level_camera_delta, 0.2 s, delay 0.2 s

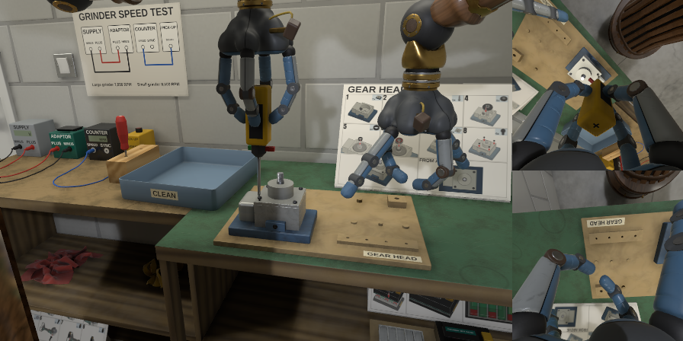R 281 267 647, 0 100 0, -43 0 90, 19, tips 0 -19 163, 146 0 157, 0 19 163, -146 0 157. L 0 128 679, 0 100 0, -26 0 -97, 35, tips 0 27 178, 27 0 178, 0 -28 178, -28 0 178. Base. Camera 1251, -1 33 94, 100 4 0

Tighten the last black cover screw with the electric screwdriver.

R500500500500500500499t500500500i500500500m500500500r500500500 L500505501500500500485t499481490i471500483m501527485r530499483 B500500500
